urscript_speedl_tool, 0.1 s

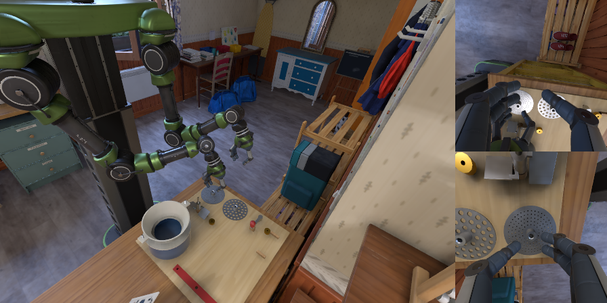R -13 781 708, -7 100 4, -83 -8 55, 32, tips 0 -25 146, 12 24 147, -12 24 147. L 107 679 797, -5 100 3, 80 6 -60, 33, tips 0 26 145, 12 -25 146, -12 -25 146. Base. Camera 1654, 4 62 78, 100 -7 0

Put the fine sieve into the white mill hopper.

speedl(in_tool([-0.004, -0.004, 0.095, 0.00, 0.00, 0.00]), a=5) # right
rq_move(191) # right
set_thumb([0.000, 0.000, 0.000]) # right
set_index([0.000, 0.000, 0.000]) # right
set_middle([0.000, 0.000, 0.000]) # right
speedl(in_tool([0.000, 0.000, 0.000, 0.00, 0.00, 0.00]), a=5) # left
rq_move(187) # left
set_thumb([0.000, 0.000, 0.000]) # left
set_index([0.000, 0.000, 0.000]) # left
set_middle([0.000, 0.000, 0.000]) # left
set_base([0.000, 0.000, 0.00])
